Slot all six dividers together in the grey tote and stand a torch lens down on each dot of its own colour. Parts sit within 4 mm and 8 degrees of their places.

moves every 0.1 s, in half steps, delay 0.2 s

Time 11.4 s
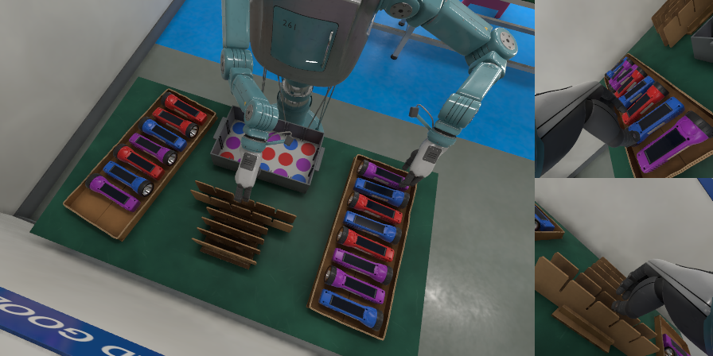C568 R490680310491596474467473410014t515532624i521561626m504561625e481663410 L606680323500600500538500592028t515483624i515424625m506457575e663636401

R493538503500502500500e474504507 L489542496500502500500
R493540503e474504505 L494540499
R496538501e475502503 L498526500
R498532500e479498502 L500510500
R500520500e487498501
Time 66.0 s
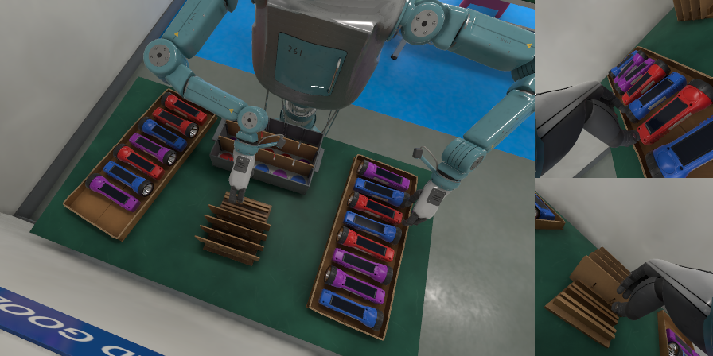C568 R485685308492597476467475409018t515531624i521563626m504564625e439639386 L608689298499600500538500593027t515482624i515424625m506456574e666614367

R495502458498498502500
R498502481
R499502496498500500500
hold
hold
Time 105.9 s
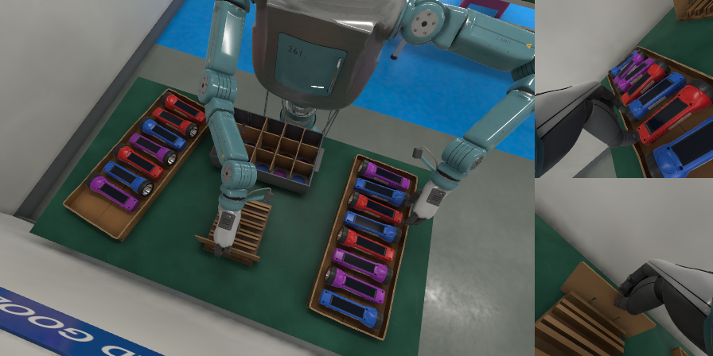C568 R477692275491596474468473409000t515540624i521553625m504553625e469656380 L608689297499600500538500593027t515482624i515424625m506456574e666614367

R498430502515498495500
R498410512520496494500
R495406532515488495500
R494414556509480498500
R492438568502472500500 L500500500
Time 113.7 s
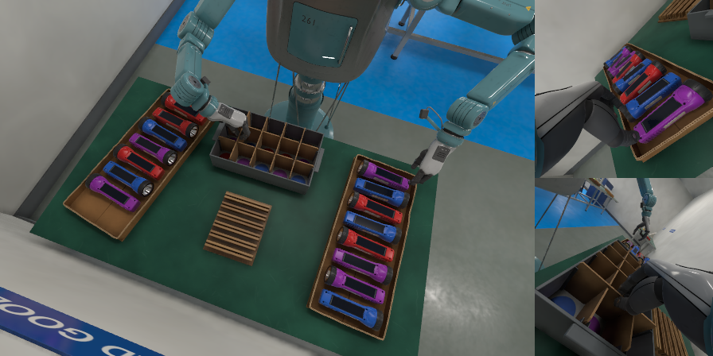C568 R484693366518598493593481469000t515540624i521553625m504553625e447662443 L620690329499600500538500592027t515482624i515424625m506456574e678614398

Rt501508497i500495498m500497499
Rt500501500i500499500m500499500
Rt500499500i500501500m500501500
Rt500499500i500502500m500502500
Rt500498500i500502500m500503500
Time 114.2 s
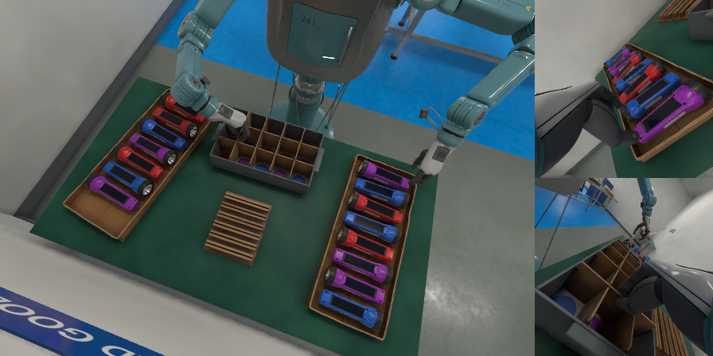C568 R484693366517598493593481469000t515538624i521554625m504554625e447662443 L620689329499600500538500592027t515482624i515424625m506456574e678614398

Rt500498500i500503500m500503500
Rt500495500i500505500m500506500
Ri500505500
hold
Ri500502500
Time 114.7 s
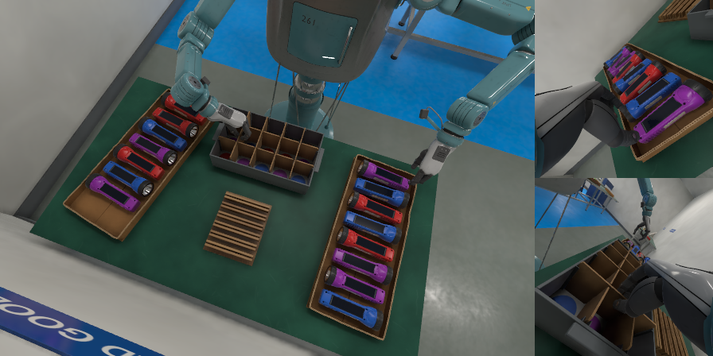C568 R483693366517598493593481469011t515534624i521559625m504560625e447662443 L620690329499600500538500592027t515482624i515424625m506456574e678614398

R500490500
R500470500
R500454500
R500450500
R500460500
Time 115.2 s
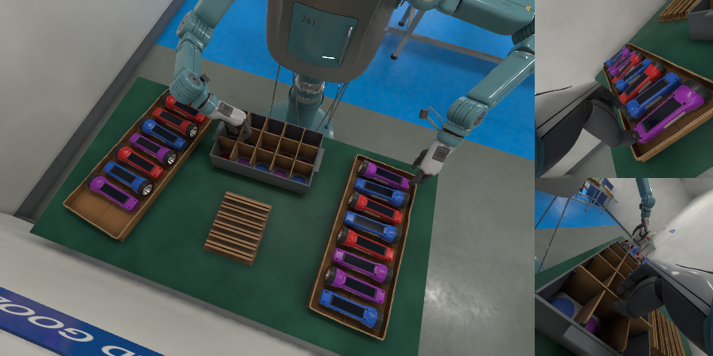C568 R484688366517598493593482469013t515533624i521561625m504561625e446660442 L620689329499600500538500592027t515482624i515424625m506456574e678614398

hold
hold
R500500498
hold
hold
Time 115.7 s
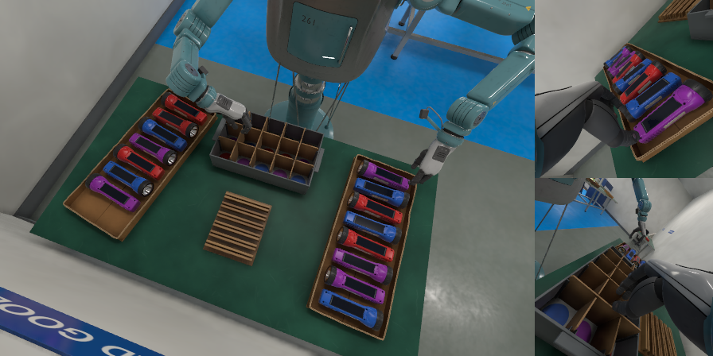C568 R484683366517598493593481469013t515533624i521561625m504561625e445659441 L620690329499600500538500592027t515482624i515424625m506456574e678614398

hold
Rt501499501i500502501
Rt500491502i499512502m500495496
Rt500476502i497527502m501482478
Rt500465500i496537499m502484462
Rt500466497i495529497m501491458
Rt501477496i497518496m501499476
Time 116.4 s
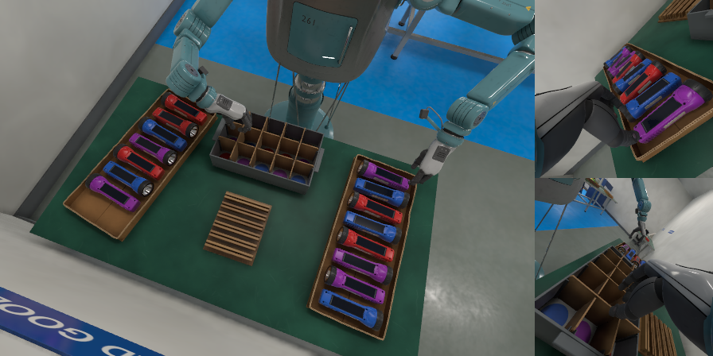C568 R484683366517598493593481469041t515511627i519588628m505544602e445659441 L620690329499600500538500592027t515482624i515424625m506456574e678614398

Rm501499490
Rm500500495
hold
Rm500501498
R498500502500502500500t499509501i499496501
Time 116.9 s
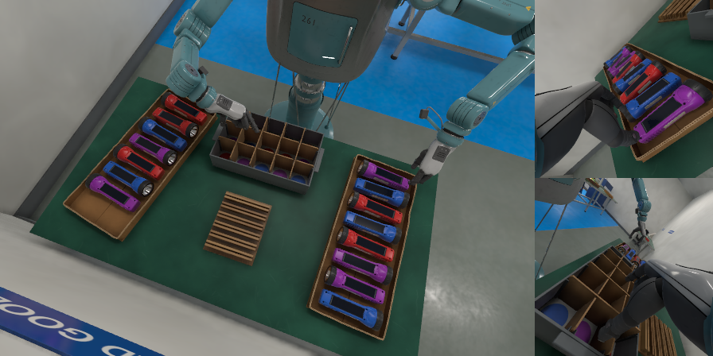C568 R484683366517598493593481469071t516488623i516604624m506543575e445659441 L620690329499600500538500592027t515482624i515424625m506456574e678614398

R492500507502512500500t499514501i499490501
R485502511502520500500t500516501i500487501
R478502518504528501500t500514501i500490500
R473502521504534501500t500514500i500491499
R471502520504538501500t500512500i500490500
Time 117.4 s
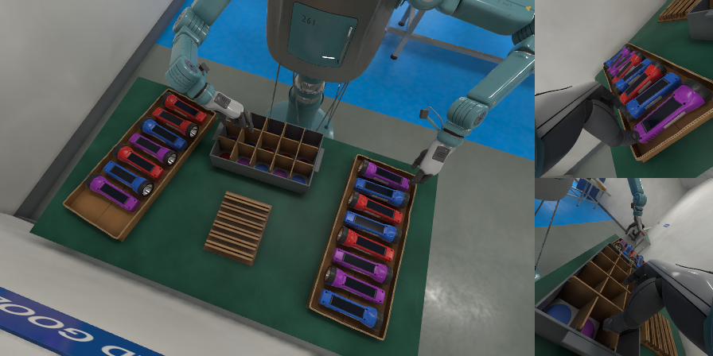C568 R481683368516598493588482457047t515505624i515591626m506544574e443660446 L620690329499600500538500592027t515482624i515424625m506456574e678614398

R471504520504538501500t500504500i500489500
R471504520506538501500t500503500i500495500
R471504520506538501500t500502500i500495500
R473504521504538501500
R473502523504538501500t500501500i500497500
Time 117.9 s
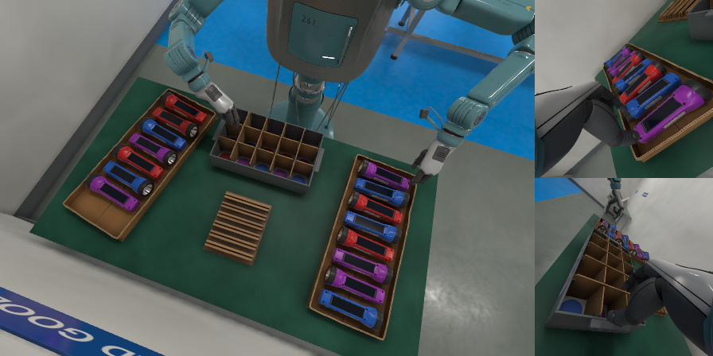C568 R473684373512599492568486428031t515515624i515579626m506544574e439660460 L620690329499600500538500592027t515482624i515424625m506456574e678614398

R471502522504536501500t501507499i501492499m500500498
R471504520504536501500t500501500i500500499m500499500
R472504518505538503500i500502500m500500501
R473502521505538503500m500500501
R473502521504538501500
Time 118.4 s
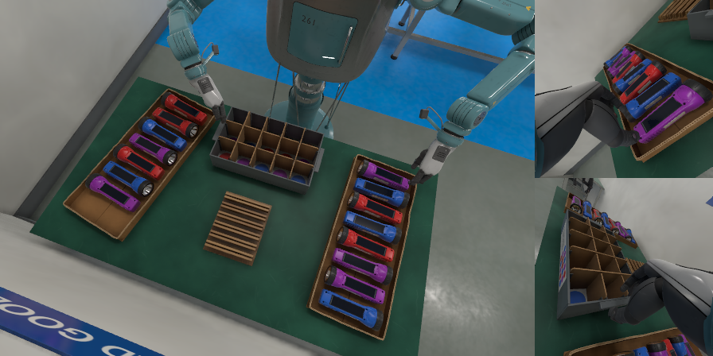C568 R465685379508599492540490409026t515519624i516575625m506543574e436658471 L620689329499600500538500592027t515482624i515424625m506456574e678614398

R471504520504538501500
R471504520506536501500
R471502520506536501500
R471502520505538503500
R473502521503538503500
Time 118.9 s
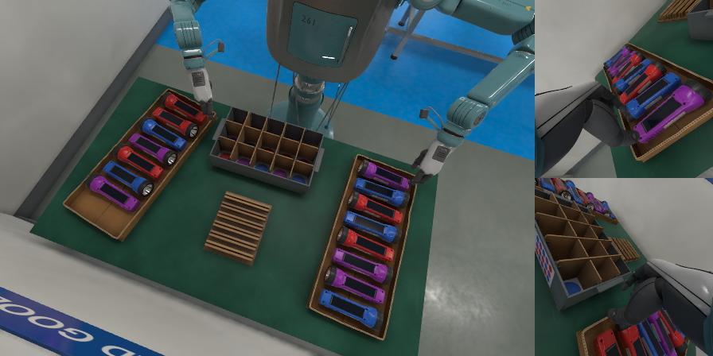C568 R457685385505600495507494400028t515517624i516576625m506543574e436657479 L620690329499600500538500592027t515482624i515424625m506456574e678614398

R473504521504538501500
R471504520506538501500
R472504518506538501500
R471506520505536503500
R471514520503536503500
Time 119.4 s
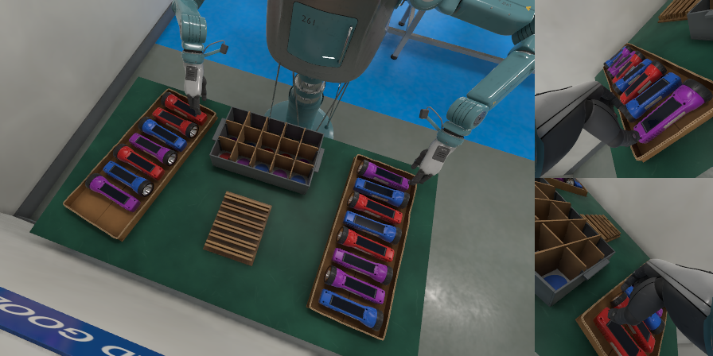C568 R450686390502600498472498404028t515517624i516576625m506543574e438659483 L620690329499600500538500592027t515482624i515424625m506456574e678614398

R473524519504534501500
R483542513504524501500
R492548507502512502500
R497532503
hold
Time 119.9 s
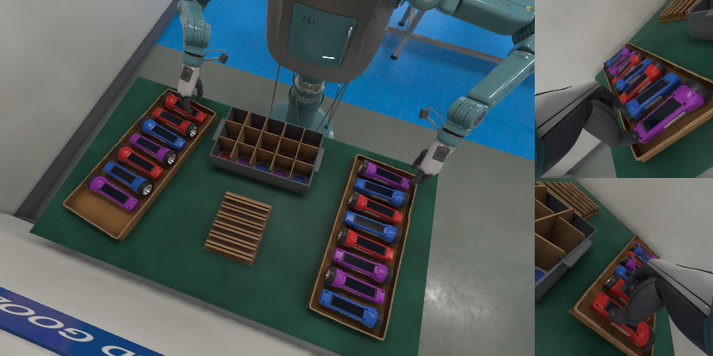C568 R444694394500600500449500414028t515517624i516576625m506543574e441662485 L620690329499600500538500592027t515482624i515424625m506456574e678614398

R500502500502500500500
hold
hold
L500504500
L500524502
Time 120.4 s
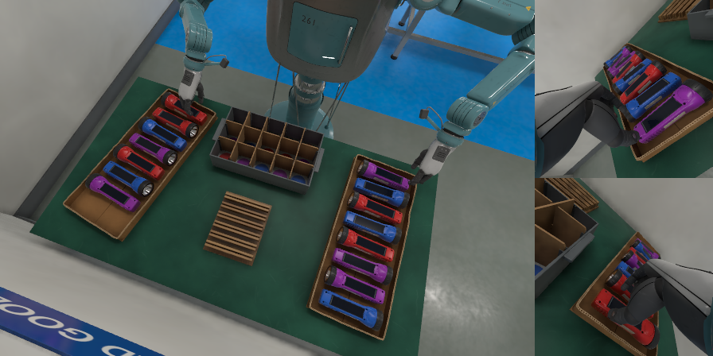C568 R444696394500600501449501414028t515517624i516576625m506543574e442663485 L620690329499600500538500592027t515482624i515424625m506456574e678614398

L498546502500502498500
L498558502
L498562502
L500560502
L500552502
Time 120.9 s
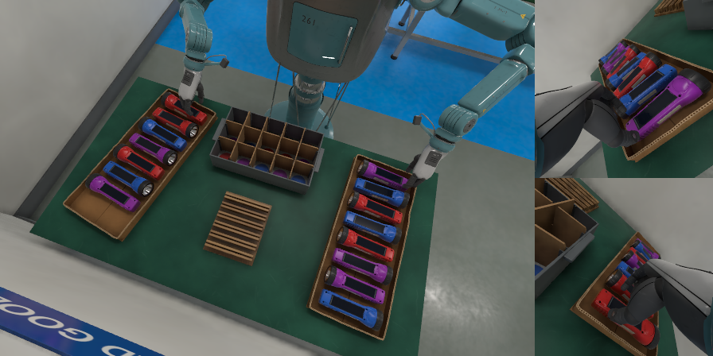C568 R444695394500600501449501414028t515517624i516576625m506543574e442663485 L619701329500600500539500592027t515482624i515424625m506456574e677621396

L500530500
L500510500
hold
Lt500502500
hold
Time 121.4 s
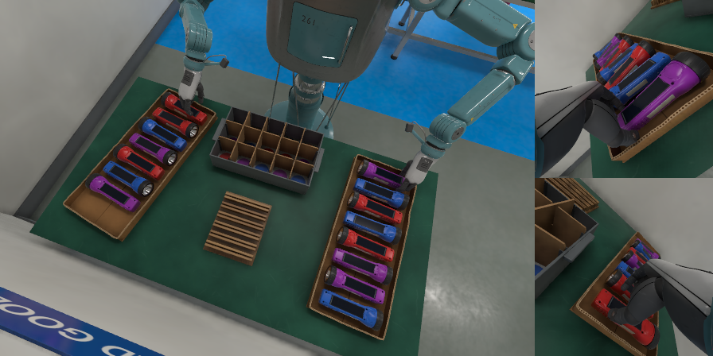C568 R444695394500600501449501414028t515517624i516576625m506543574e442663485 L619708329500600500539500592026t515481624i515424625m506456574e676625395

Lt500496500i500504500
hold
Li500504500
Lt500499500i500501500
Lt500497500i500504500m500500498
Lm500500497
R500508498 L500488500t500496499i500505499m500500497
R499522496498498500500 L500466500t500495499m500500497
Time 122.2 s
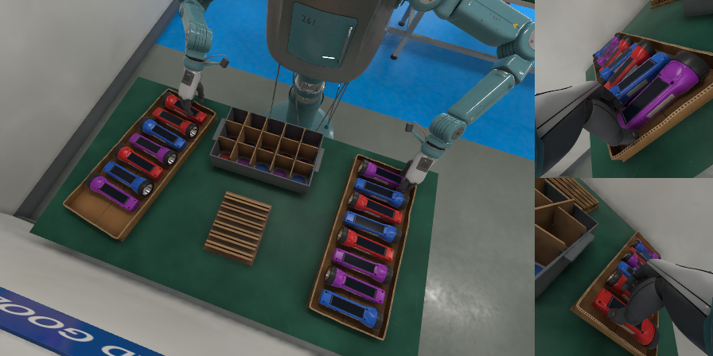C568 R444695394500600501449501414028t515517624i516576625m506543574e442663485 L619708329500600500539500592023t515479624i515426625m506456573e676625395

R498536498 L500442498498502500500i501505499m500500497
R498542500 L500430500m500500497
R500542498 L500426500
R500538498 L498426500
R500526500 L493430503
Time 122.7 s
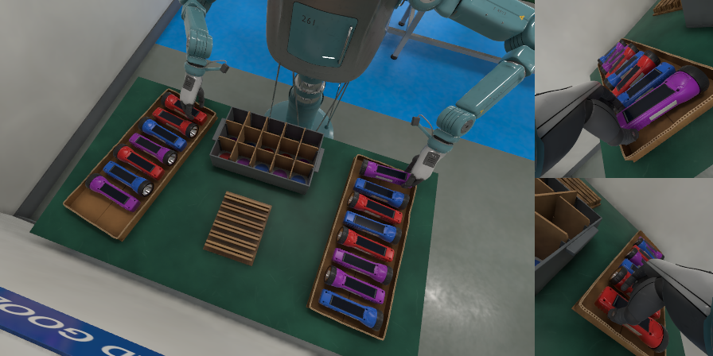C568 R444703394500600500450500414028t515517624i516576625m506543574e444665487 L620695329500600499540501592023t515479624i515426625m506456568e678616397

R500512500 L482434506502500500500
R500504500 L466446513502500502500
L450464522503500505500
L439480528503500507500
Rt500498500 L433492527503500507500
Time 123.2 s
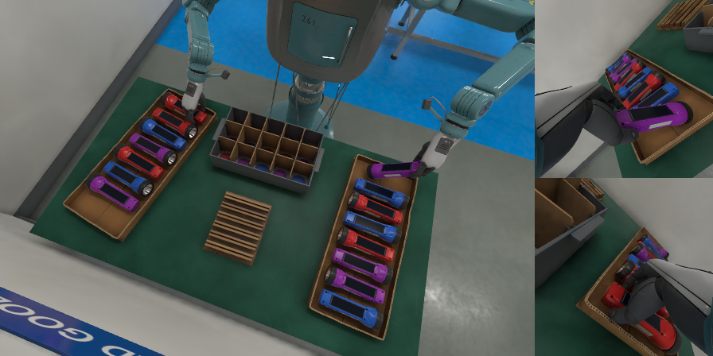C568 R444708394500600500450500414027t515518624i516576625m506543574e446666487 L614679331499600500540500592023t515479624i516426625m506456568e679612398

L437502526503500507500
L446508523503500505500
L463510519
Rt500497500 L482510508502500502500
L495510503
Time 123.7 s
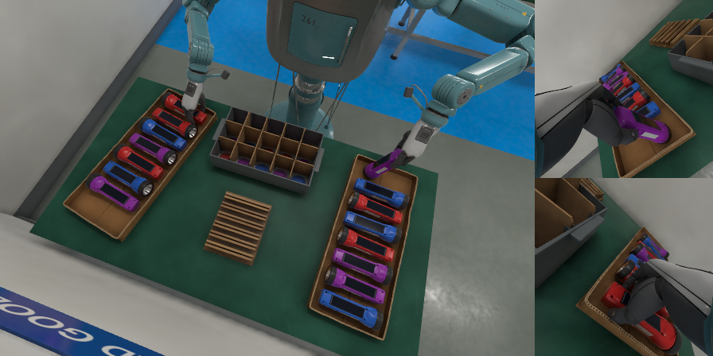C568 R444708394500600500450500414026t515519624i516576625m506543574e446666487 L599677338494600502540501592023t515479624i515427625m506456567e676621393

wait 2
Rt500496500 L504510501t501493499i500506499
L504506501t502488498i501511498
L504484501502506498500t502483496i502515497m500500498
L500454500500514498500i502515497
L485424501498520498500m500500497
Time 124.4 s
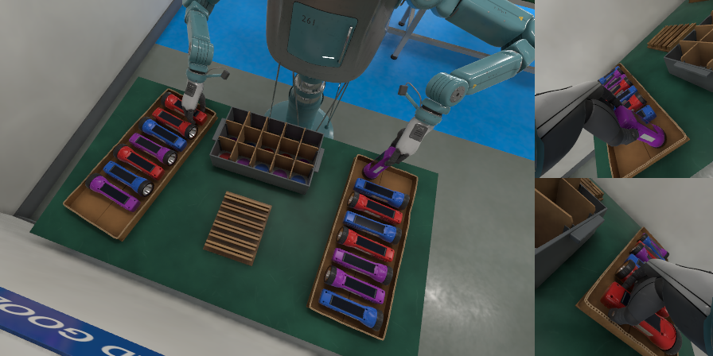C568 R444708394500600500450500414027t515518624i516576625m506543574e445666487 L597677339493600502540501592022t515478624i515427625m506456567e676620393

L464414505497524497500t501484497m500499498
Rt500496501 L437426509497526497500m500499498
L416444513497526497500e445550431
L405454515497524497500e429548421
L401456516497524497500e415536419
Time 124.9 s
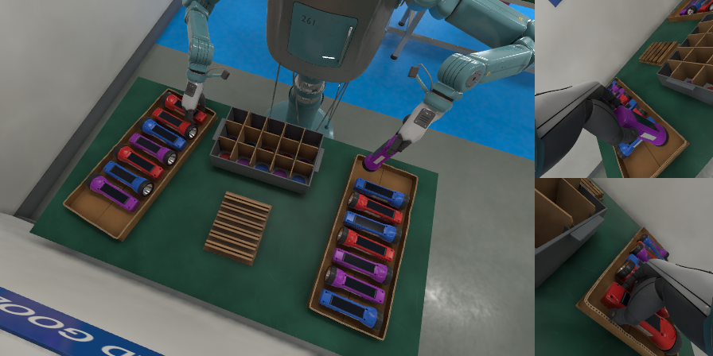C568 R444708394500600500450500414027t515518624i516576625m506543574e446666487 L588659340496600501558502582022t516478624i516427625m506455563e669626384

R502502502 L401456516496524499500
L401458516496524499500
L400464518497524497500
L398470517497526497500
Rt500496500 L400484518494526499500
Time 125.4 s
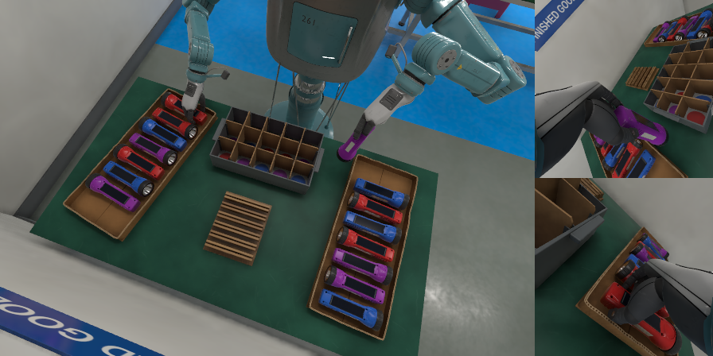C568 R444708394500600500450500414027t515518625i516576625m506543574e446666487 L562647344498600498574503567022t516478624i516427625m506455563e644631365

L406500517494524499500
Rt499496499 L432522512496522499500
L460538508498518500500
L483542503498512500500
Rt499495500 L493534503498510500500
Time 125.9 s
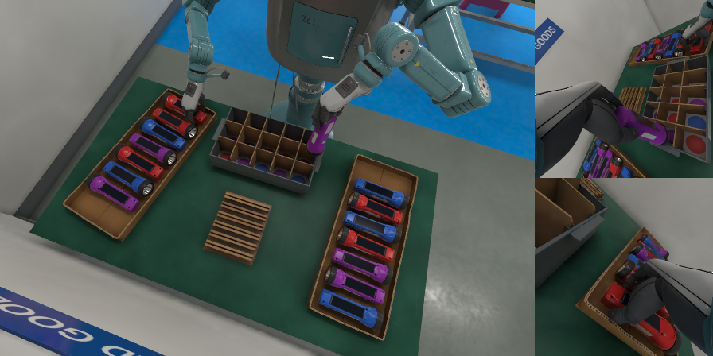C568 R444708394500600500450500414027t515518624i516576625m506543574e446666487 L539648348500600494587503549022t516477624i516427625m506455563e625634359

L500520502
hold
hold
hold
Rt500503501i500495500
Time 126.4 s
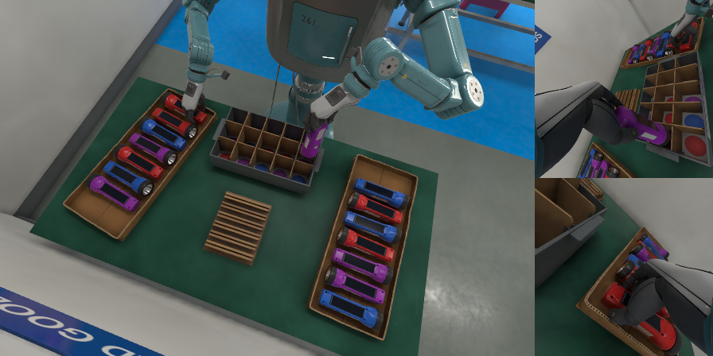C568 R444708394500600500450500414027t515518624i516576625m506543574e446666487 L538654348500600493590503544022t516477624i516427625m506455563e626636360

Rt500504501
Ri499495500
Rt500501500i499499500
Rt500504499i500495499m500500498
Ri501495499m500500497
